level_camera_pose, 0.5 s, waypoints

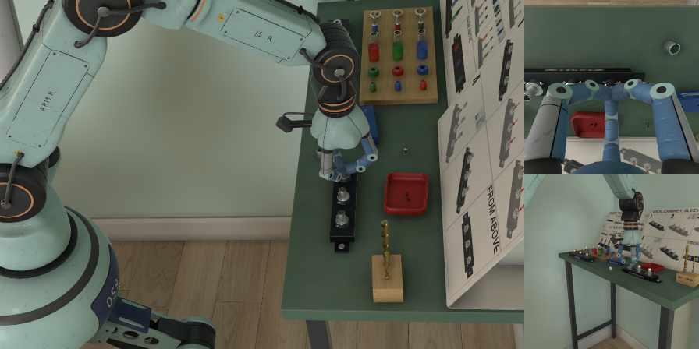R 3 926 919, 0 100 0, 60 0 80, 0, tips 0 -7 132, 7 3 133, -7 4 133. Camera 958, -11 70 71, 99 15 0
R501731480500600500560500580000t500500500i500500500m500500500

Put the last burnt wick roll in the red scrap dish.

R501727480500600500560500580000t500504498i493497495m506496495
